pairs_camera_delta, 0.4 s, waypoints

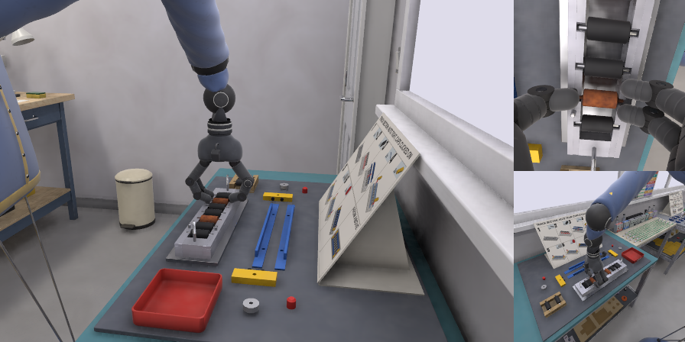R -93 76 1048, -1 95 30, -99 -5 11, 42, tips 0 -33 159, 15 32 160, -15 31 160. Base. Camera 442, 1 -95 -30

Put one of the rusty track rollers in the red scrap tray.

position x=+0 y=+0 z=+0 rotation rx=+0.0 ry=+0.1 rz=-0.2 grip=-11 thumb thumb_x=+0 thumb_y=+5 thumb_z=+0 index index_x=+0 index_y=-10 index_z=+0 middle middle_x=+0 middle_y=-5 middle_z=+0 | base forward=+0 left=+0 turn_left=+0.0
